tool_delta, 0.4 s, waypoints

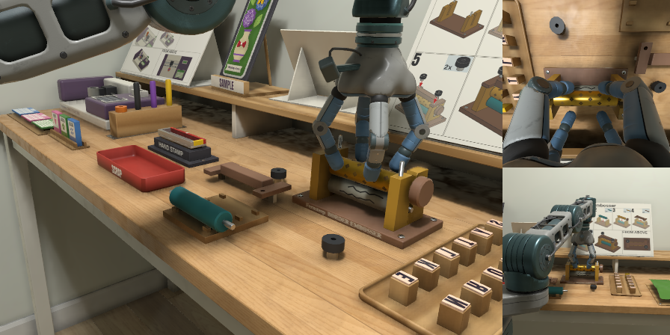R 167 195 618, 0 100 0, 9 0 100, 64, tips 0 -42 157, 41 0 157, 0 41 157, -41 0 157. Base. Camera 280, 0 32 95, 100 -1 0

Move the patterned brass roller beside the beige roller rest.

R500500515500500500500t500500500i500500500m500500500r500500500 B500500500
